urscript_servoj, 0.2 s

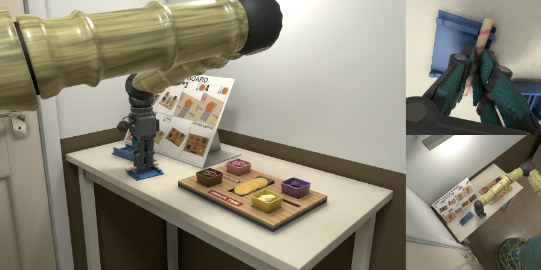R joints 100 22 67 105 -85 -69 -84, 669 53 31, -1 1 -100, 27 96 0, 11. Torso joints 658. Base. Camera -22 -773 417, 73 63 -27, 65 -76 0
servoj([1.7522, 0.3843, 1.1676, 1.8366, -1.4803, -1.2019, -1.4696])
rq_move(231)
set_torso([0.658])
set_base([0.000, 0.000, 0.0000])

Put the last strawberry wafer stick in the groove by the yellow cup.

servoj([1.7548, 0.3850, 1.1681, 1.8371, -1.4777, -1.2027, -1.4703])
rq_move(233)
set_base([0.000, 0.000, 0.0001])
